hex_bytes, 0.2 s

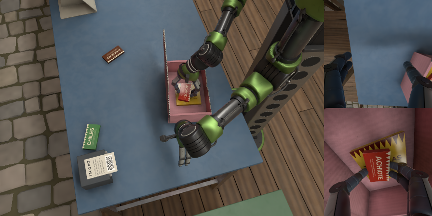R 104 1070 585, -5 97 -24, 98 0 -19, 45, tips 0 -31 145, 12 32 146, -12 31 146. L 68 989 309, -7 100 -6, -17 5 98, 118, tips 0 68 146, 12 -67 147, -12 -67 147. Base. Camera 1105, 0 90 43, 100 0 0

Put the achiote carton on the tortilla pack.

801802806800800800A1780078E80F80084E80780087580E8F47E78267F17C462F3A08007B47FC80084E7FC80084E7FC800800800
